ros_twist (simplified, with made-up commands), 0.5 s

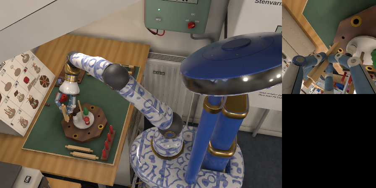R 552 -28 947, 11 60 -80, -90 -28 -33, 8, tips 0 -15 146, 6 3 142, -13 8 146. Base. Camera 52 721 2062, 12 -63 -77, -98 -19 0

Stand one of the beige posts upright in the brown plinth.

twist: {linear: {x: -0.002, y: 0.008, z: -0.039}, angular: {x: 0.03, y: 0.09, z: -0.06}}
gripper: {position: 0.000}
thumb: {thumb_x: 0.000, thumb_y: 0.002, thumb_z: -0.002}
index: {index_x: 0.000, index_y: 0.000, index_z: 0.000}
middle: {middle_x: 0.000, middle_y: -0.002, middle_z: -0.002}
cmd_vel: {linear: {x: 0.000, y: 0.000}, angular: {z: 0.000}}
